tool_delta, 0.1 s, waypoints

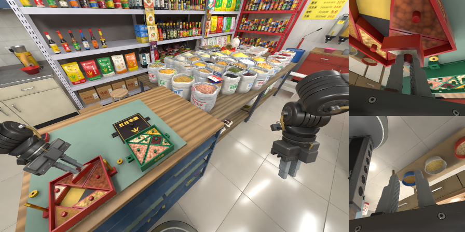R 379 402 166, 7 91 -40, 98 0 18, 24. L -380 450 204, 52 85 -5, 11 -1 99, 12. Base. Camera 572, 0 66 75, 100 0 0

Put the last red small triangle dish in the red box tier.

R500500499500500499500 L478442519525500539489 B500500500
